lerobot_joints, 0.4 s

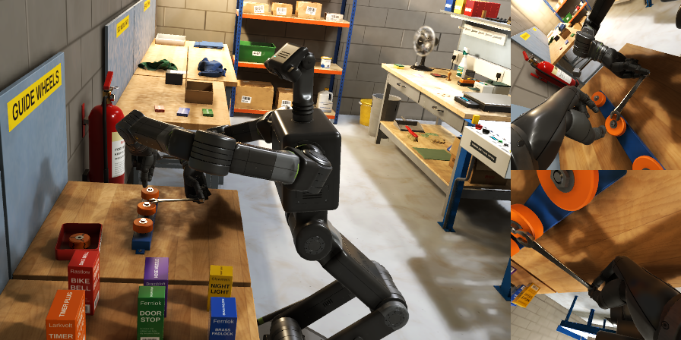R joints 62 44 -63 119 -75 68 -48, 325 9 72, -39 92 -6, 0 -7 -100, 0, tips 16 40 123, 17 50 125, 6 45 63, -10 43 56, -22 42 51. L joints 117 32 -107 87 138 -62 -58, 490 55 147, 1 0 -100, 18 98 0, 17, tips 15 -25 125, 15 -70 126, 6 -44 74, -10 -40 66, -22 -39 59. Torso joints 215. Base. Camera 372 1543 782, -12 -92 -36, -99 10 10
{"right_j1.pos": 61.6, "right_j2.pos": 43.6, "right_j3.pos": -63.3, "right_j4.pos": 119.4, "right_j5.pos": -75.3, "right_j6.pos": 68.1, "right_j7.pos": -47.8, "right_grip.pos": 0, "right_thumb_x.pos": 15.7, "right_thumb_y.pos": 39.8, "right_thumb_z.pos": 123.2, "right_index_x.pos": 16.8, "right_index_y.pos": 50.1, "right_index_z.pos": 125.2, "right_middle_x.pos": 6.4, "right_middle_y.pos": 44.6, "right_middle_z.pos": 62.9, "right_ring_x.pos": -10.0, "right_ring_y.pos": 43.0, "right_ring_z.pos": 56.0, "right_little_x.pos": -22.1, "right_little_y.pos": 42.1, "right_little_z.pos": 50.6, "left_j1.pos": 117.2, "left_j2.pos": 31.9, "left_j3.pos": -107.4, "left_j4.pos": 86.6, "left_j5.pos": 138.2, "left_j6.pos": -62.1, "left_j7.pos": -58.1, "left_grip.pos": 18, "left_thumb_x.pos": 15.1, "left_thumb_y.pos": -24.8, "left_thumb_z.pos": 124.7, "left_index_x.pos": 15.3, "left_index_y.pos": -69.9, "left_index_z.pos": 125.6, "left_middle_x.pos": 6.5, "left_middle_y.pos": -43.9, "left_middle_z.pos": 73.9, "left_ring_x.pos": -9.7, "left_ring_y.pos": -40.4, "left_ring_z.pos": 65.6, "left_little_x.pos": -21.6, "left_little_y.pos": -38.8, "left_little_z.pos": 59.1, "t1.pos": 214.6, "forward.pos": 0.0, "left.pos": 0.0, "turn_left.pos": 0.0}

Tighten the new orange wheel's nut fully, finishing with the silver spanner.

{"right_j1.pos": 61.0, "right_j2.pos": 43.2, "right_j3.pos": -63.5, "right_j4.pos": 118.4, "right_j5.pos": -75.5, "right_j6.pos": 67.7, "right_j7.pos": -48.7, "right_grip.pos": 0, "right_thumb_x.pos": 18.1, "right_thumb_y.pos": 69.9, "right_thumb_z.pos": 108.1, "right_index_x.pos": 23.1, "right_index_y.pos": 20.4, "right_index_z.pos": 108.9, "right_middle_x.pos": 6.5, "right_middle_y.pos": 44.1, "right_middle_z.pos": 63.2, "right_ring_x.pos": -10.2, "right_ring_y.pos": 42.4, "right_ring_z.pos": 55.9, "right_little_x.pos": -21.7, "right_little_y.pos": 42.1, "right_little_z.pos": 50.5, "left_j1.pos": 117.2, "left_j2.pos": 31.9, "left_j3.pos": -107.4, "left_j4.pos": 86.6, "left_j5.pos": 138.2, "left_j6.pos": -62.1, "left_j7.pos": -58.1, "left_grip.pos": 18, "left_thumb_x.pos": 15.3, "left_thumb_y.pos": -24.8, "left_thumb_z.pos": 124.7, "left_index_x.pos": 15.5, "left_index_y.pos": -70.3, "left_index_z.pos": 125.2, "left_middle_x.pos": 6.5, "left_middle_y.pos": -44.0, "left_middle_z.pos": 74.1, "left_ring_x.pos": -9.7, "left_ring_y.pos": -40.7, "left_ring_z.pos": 65.3, "left_little_x.pos": -21.0, "left_little_y.pos": -38.8, "left_little_z.pos": 58.4, "t1.pos": 214.6, "forward.pos": -0.1, "left.pos": 0.0, "turn_left.pos": 0.0}
